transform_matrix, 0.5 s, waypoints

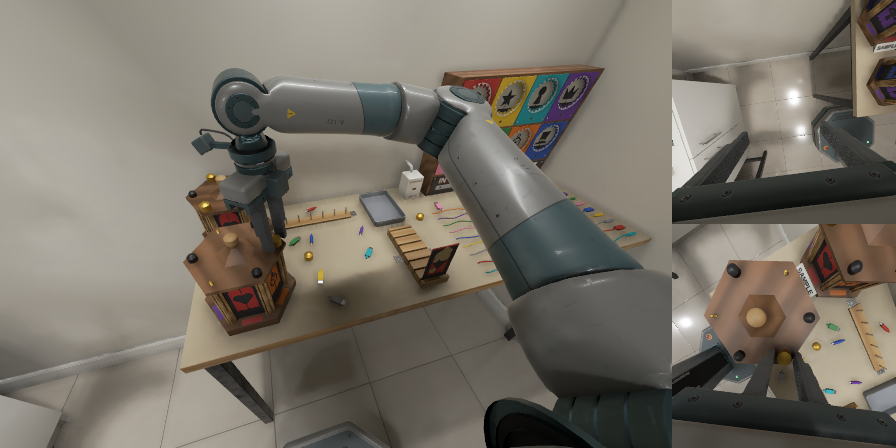R 499 6 174, 0 0 -100, 79 -61 0, 34. L 458 536 295, 0 0 -100, 0 -100 0, 128. Base. Head -16 42. Camera 135 -21 526, 71 -21 -67, -27 -96 0
right matrix: 0.610 0.793 -0.003 0.499 0.793 -0.610 0.001 0.006 -0.001 -0.003 -1.000 0.174; gripper: 0.034
left matrix: 1.000 0.001 -0.002 0.458 0.001 -1.000 -0.002 0.536 -0.002 0.002 -1.000 0.295; gripper: 0.128
base: 0.000 0.000 0.000
head: -0.279 0.733

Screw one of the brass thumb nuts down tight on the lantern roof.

right matrix: 0.390 0.921 0.003 0.499 0.921 -0.390 -0.003 0.006 -0.002 0.003 -1.000 0.174; gripper: 0.000
left matrix: 1.000 0.001 -0.001 0.458 0.001 -1.000 -0.001 0.536 -0.001 0.001 -1.000 0.295
